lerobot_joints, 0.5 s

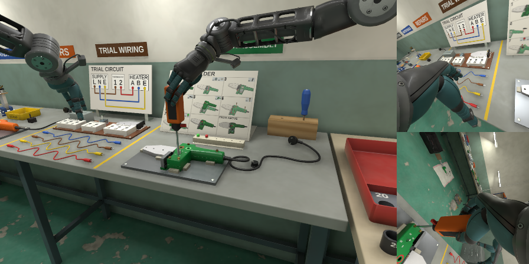R joints -25 39 -44 131 -124 63 60, 98 -8 246, 25 53 -81, -87 49 6, 36, tips 12 20 124, 24 70 125, 6 72 126, -10 43 56. L joints -55 63 -15 130 -28 -44 100, 223 300 195, 5 -14 -99, -97 -25 -1, 96, tips 15 12 123, 21 -106 124, 4 -106 125, -13 -107 122. Torso joints 637. Base. Camera -571 6 399, 93 -10 -36, -13 -99 -4
{"right_j1.pos": -25.1, "right_j2.pos": 39.3, "right_j3.pos": -44.2, "right_j4.pos": 131.2, "right_j5.pos": -124.2, "right_j6.pos": 63.3, "right_j7.pos": 59.6, "right_grip.pos": 37, "right_thumb_x.pos": 11.6, "right_thumb_y.pos": 20.3, "right_thumb_z.pos": 124.1, "right_index_x.pos": 23.9, "right_index_y.pos": 70.4, "right_index_z.pos": 125.0, "right_middle_x.pos": 6.2, "right_middle_y.pos": 71.6, "right_middle_z.pos": 125.6, "right_ring_x.pos": -10.1, "right_ring_y.pos": 43.4, "right_ring_z.pos": 56.0, "left_j1.pos": -55.4, "left_j2.pos": 62.5, "left_j3.pos": -15.1, "left_j4.pos": 130.4, "left_j5.pos": -28.5, "left_j6.pos": -44.1, "left_j7.pos": 100.4, "left_grip.pos": 100, "left_thumb_x.pos": 15.0, "left_thumb_y.pos": 12.0, "left_thumb_z.pos": 123.1, "left_index_x.pos": 21.1, "left_index_y.pos": -105.6, "left_index_z.pos": 124.2, "left_middle_x.pos": 4.0, "left_middle_y.pos": -106.2, "left_middle_z.pos": 125.3, "left_ring_x.pos": -12.6, "left_ring_y.pos": -106.9, "left_ring_z.pos": 121.5, "t1.pos": 636.9, "forward.pos": 0.0, "left.pos": 0.0, "turn_left.pos": 0.0}

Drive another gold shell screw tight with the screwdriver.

{"right_j1.pos": -25.0, "right_j2.pos": 39.1, "right_j3.pos": -44.3, "right_j4.pos": 130.3, "right_j5.pos": -124.0, "right_j6.pos": 62.9, "right_j7.pos": 58.9, "right_grip.pos": 22, "right_thumb_x.pos": 14.3, "right_thumb_y.pos": 54.4, "right_thumb_z.pos": 113.2, "right_index_x.pos": 21.4, "right_index_y.pos": 54.8, "right_index_z.pos": 120.8, "right_middle_x.pos": 6.0, "right_middle_y.pos": 53.8, "right_middle_z.pos": 118.4, "right_ring_x.pos": -10.1, "right_ring_y.pos": 43.4, "right_ring_z.pos": 56.1, "left_j1.pos": -55.4, "left_j2.pos": 62.5, "left_j3.pos": -15.1, "left_j4.pos": 130.4, "left_j5.pos": -28.5, "left_j6.pos": -44.0, "left_j7.pos": 100.4, "left_grip.pos": 100, "left_thumb_x.pos": 15.0, "left_thumb_y.pos": 11.9, "left_thumb_z.pos": 123.1, "left_index_x.pos": 21.1, "left_index_y.pos": -105.6, "left_index_z.pos": 124.2, "left_middle_x.pos": 4.0, "left_middle_y.pos": -106.2, "left_middle_z.pos": 125.3, "left_ring_x.pos": -12.6, "left_ring_y.pos": -106.9, "left_ring_z.pos": 121.5, "t1.pos": 637.0, "forward.pos": 0.0, "left.pos": 0.1, "turn_left.pos": 0.0}
